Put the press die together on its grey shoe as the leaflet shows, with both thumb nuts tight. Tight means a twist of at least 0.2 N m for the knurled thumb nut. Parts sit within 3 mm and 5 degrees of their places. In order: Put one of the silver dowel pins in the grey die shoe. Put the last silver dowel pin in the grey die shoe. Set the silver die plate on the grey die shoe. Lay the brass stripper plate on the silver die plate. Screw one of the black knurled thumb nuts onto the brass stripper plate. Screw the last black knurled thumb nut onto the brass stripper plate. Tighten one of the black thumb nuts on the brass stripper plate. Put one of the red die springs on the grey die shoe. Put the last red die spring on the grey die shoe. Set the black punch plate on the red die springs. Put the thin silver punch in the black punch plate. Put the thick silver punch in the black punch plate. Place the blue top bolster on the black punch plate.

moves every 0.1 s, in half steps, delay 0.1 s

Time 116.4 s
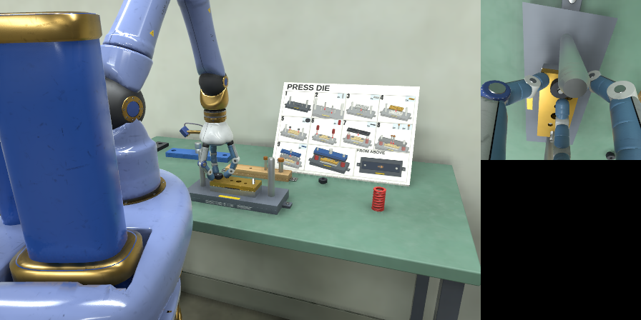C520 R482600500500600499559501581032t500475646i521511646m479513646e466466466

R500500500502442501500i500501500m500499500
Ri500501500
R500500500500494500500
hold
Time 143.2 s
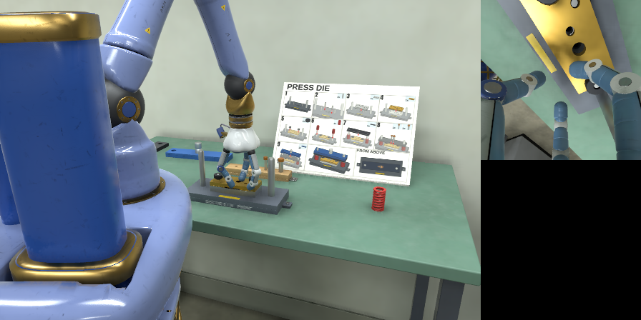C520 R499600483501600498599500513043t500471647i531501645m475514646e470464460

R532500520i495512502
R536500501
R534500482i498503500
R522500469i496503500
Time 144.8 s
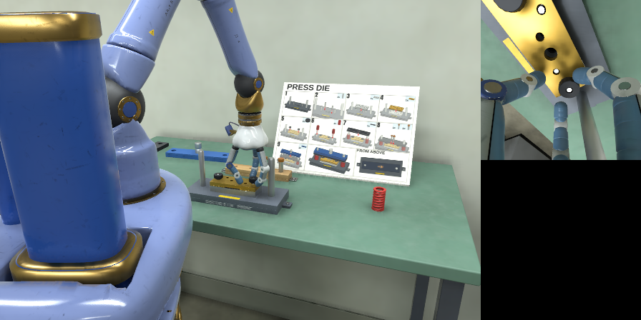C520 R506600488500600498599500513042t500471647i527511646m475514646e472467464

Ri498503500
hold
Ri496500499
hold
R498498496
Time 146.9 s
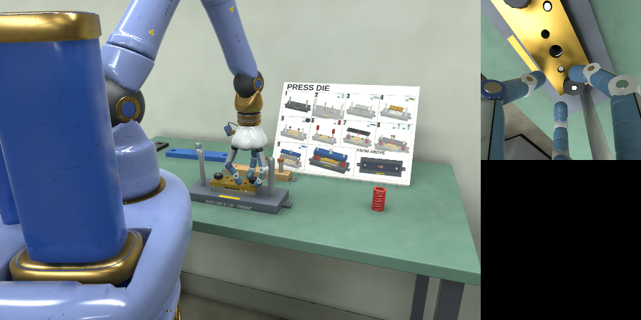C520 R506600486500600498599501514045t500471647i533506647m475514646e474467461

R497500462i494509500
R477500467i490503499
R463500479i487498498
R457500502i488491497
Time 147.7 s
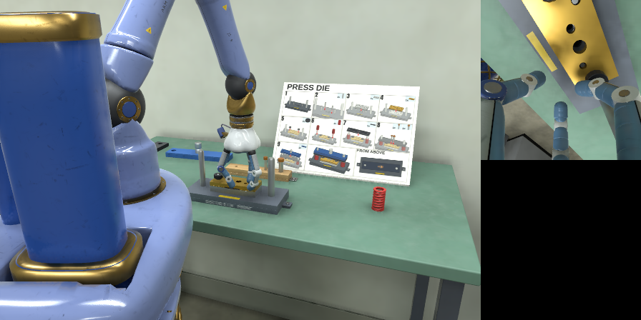C520 R499600483500600498599500512036t500471647i514516643m475514646e470464461

R539502515i513500504
R539502493i513506505
R536502479i512513506
R522502469i510521507
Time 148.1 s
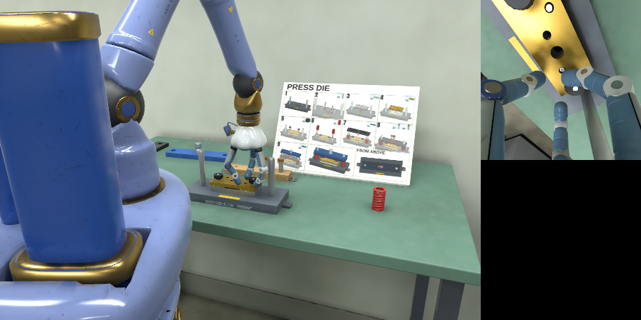C520 R505600485499600498599501514039t500471647i525494641m475514646e474466461

R506504463i505527508
R489506466i500530507
R477508477i493530505
R471508500i488528504
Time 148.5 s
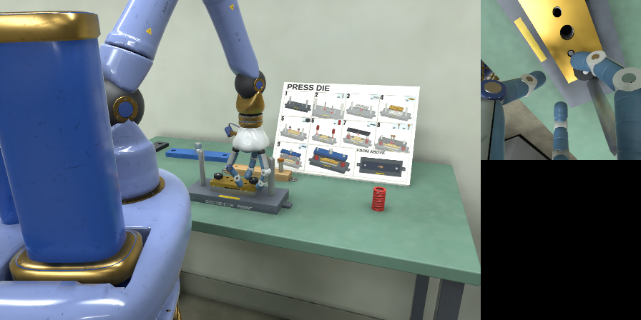C520 R504599480499600500599501515049t500471647i541499645m475514646e473465458

R474508521i487524502
R492508536i491519501
R513508541i495515501
R532506532i502514502
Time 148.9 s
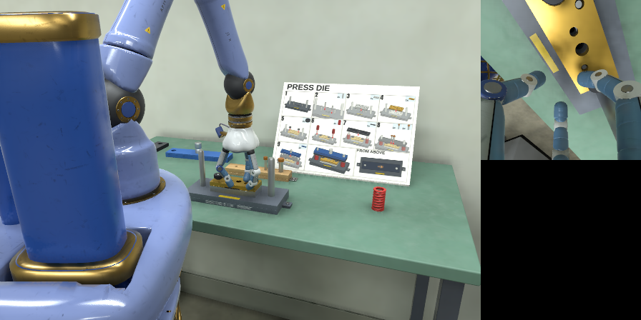C520 R499600484500600499599500514039t500471647i520514645m475514646e470465462

R546504515
R545502492i504516502
R533500474i498509499
R513500467i498500499
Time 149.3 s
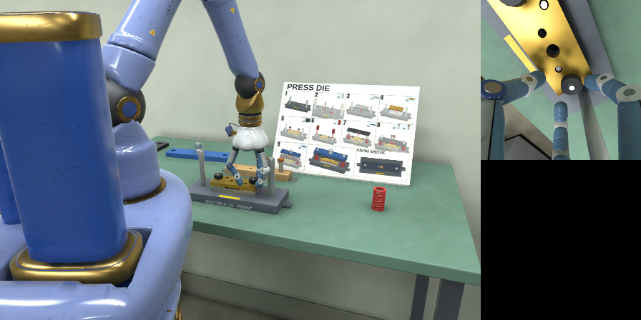C520 R506600486500600498599501514047t500471647i525527648m475514646e473467462

R495500465i499491499
R477500470i500486499
R465498483
R462500505i499496500
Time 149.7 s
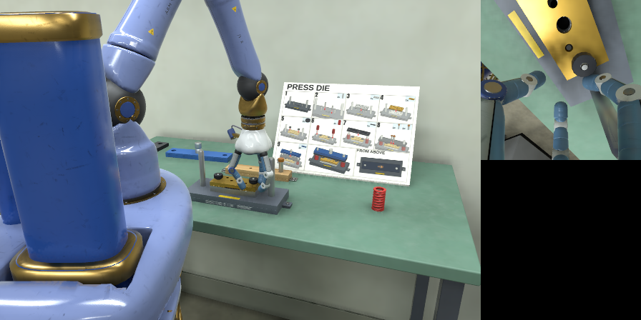C520 R505600479500600499599500513043t500471647i524522647m475514646e473465459

R463502528i501494500
R482502541i506494501
R505502545i511496503
R527504538i515499504
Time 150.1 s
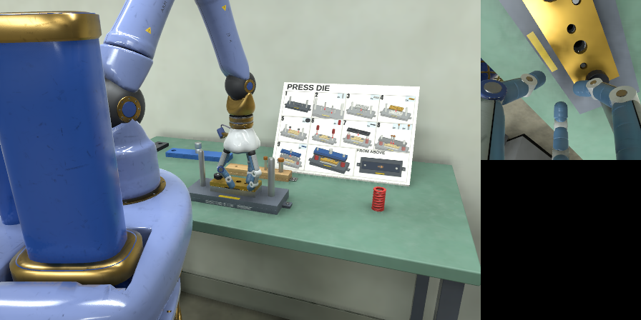C520 R499600482500600499599500512035t500471647i513515643m475514646e470465461

R543504525i517503504
R535502512i514506503
R515500503i506505502
Ri497503500
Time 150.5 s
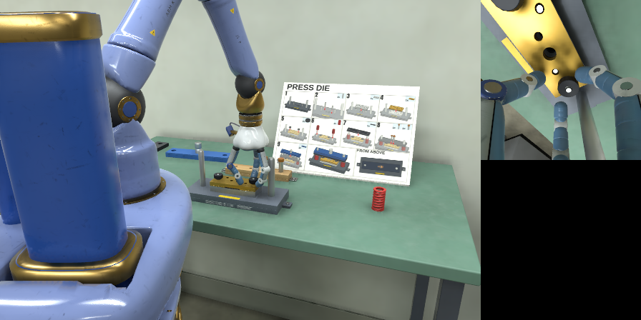C520 R506600488500600498599501513044t500471647i530512647m475514646e473467464

Ri493502499
Rt500502500
R504500505500498500500t500505500i494498500m503498501
R505500511501496498500t500505500i495497500
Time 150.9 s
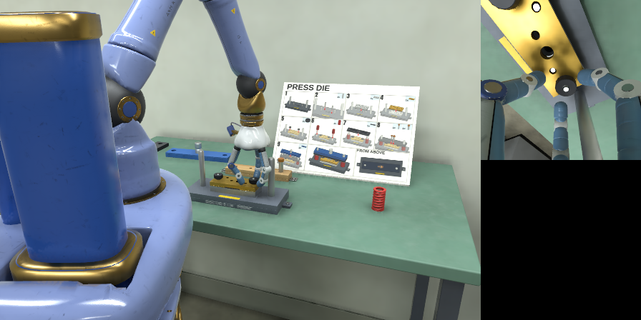C520 R506600488500600498599500513042t500472647i526515647m475514646e473467464

R505500511t500505500i495497500m504498500
Rt500505500i495497500m505497500
Rt500505500i495497500m505497500
Rt500505500i495497500m505497500
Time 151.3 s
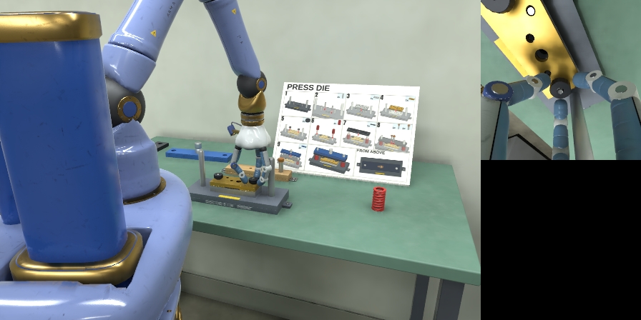C520 R507600490500600499599500515030t500478647i521512647m479512647e473468465

Rt500501500i495497500m505497500
Ri495497500m505497500
R500500500t500502499i498499499m502499499
Rt500513494i487493492m514492492
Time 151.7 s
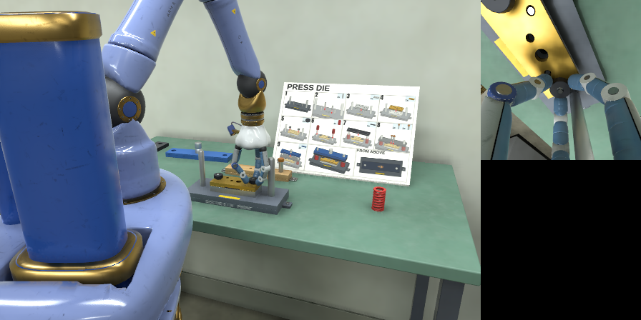C520 R507600490501600499599500515022t500480647i516509648m483509648e473468465

Rt500525487i473485481m527485481
Rt500533479i463479467m537479467
Rt500530481i465479470m536480470
Rt500524486i471482477m530484478
Rt500527483i467479472m533482473
R502498501500520500500t500530480i464478468m536481469
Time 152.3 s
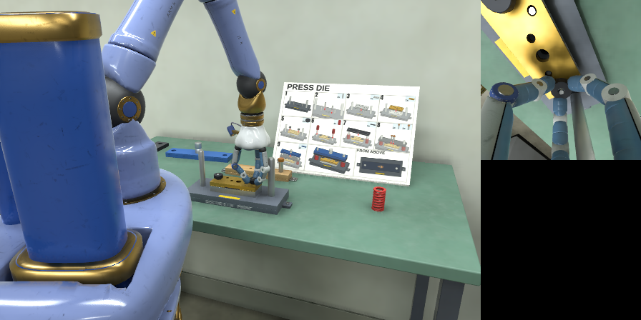C520 R506601489500600499599500515017t500484646i515509646m485508646e473468465

R502498501500544500500
R502498501500558500500m536481470
R502498501500562500500
R503498502500560500500e493500507
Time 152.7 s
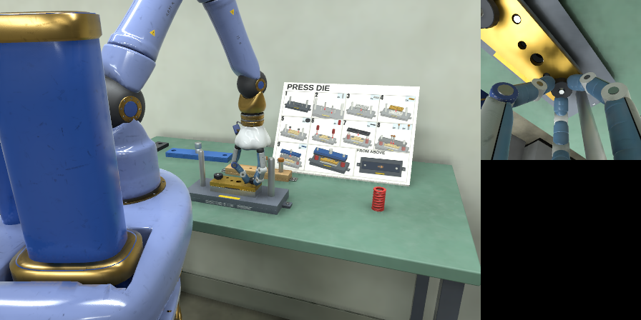C520 R506601489500600499599500489017t500484646i516508646m486509646e472468466

R503498502500556500500
R503498502500552500500i461482468m532478471
R502498504501548498500
R505498503501542498500
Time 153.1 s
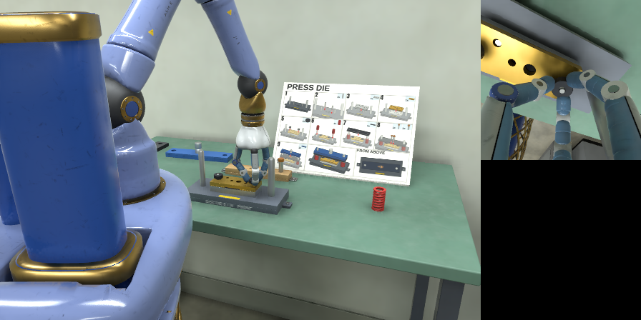C520 R506601489499600499587501451017t500484646i518505646m489511645e471468468

R505498503498536499500i459484467m530474471
R503498499498530499500i460487469m530473470
R503496499500524500500i460489469m530471470
R501496498500514500500
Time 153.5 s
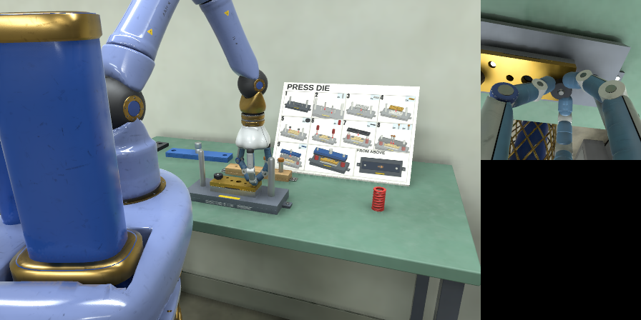C520 R506601490499600499570500428017t500484645i516502645m489514645e469469470

Rt501529481i460491470m529469470
Rt501529481m528468470
Rt501529481i459493469m528467469
Rt501526484i463489472m529472472
Rt500511495i483497492m512486492
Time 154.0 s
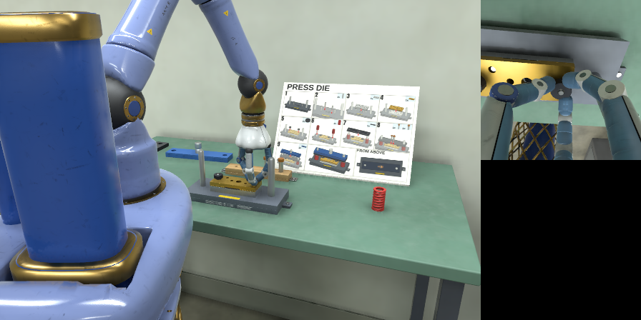C520 R506601490499600499567500426017t500484646i516501645m489514645e469469470

R501498498499500497500t500499500i500500501m500500501
R500498500499490497500i501501500m499500500
R500498500500478500500t500499499m499501499
R500500500499456502500t500499499i501502499m498501499
R500500500500436500500t500497499i503503499m496501499
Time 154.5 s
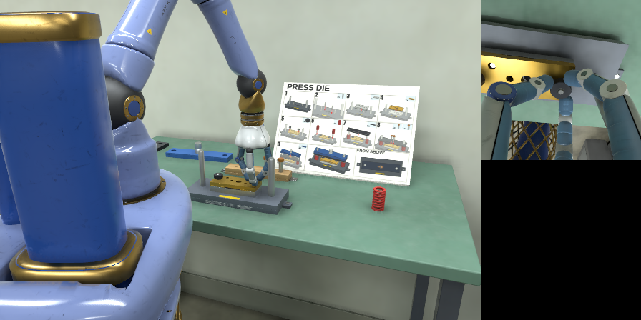C520 R506600490500600499575499434022t500481646i519502646m487515646e469468469

R500500500500424500500t500495500i504507500m493500500
R500498500499420502500t500494501i503507501m493498501
R500498500499420502500t500497501i501506501
R498500499502424501500t500500501m498498501
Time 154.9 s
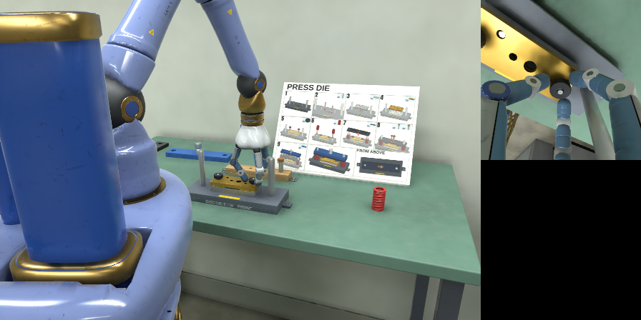C520 R507600490500600498599499484032t500475646i522509646m480514646e472468466

R498500499502448501500
R500500500500478500500i500501500m500499500
hold
hold
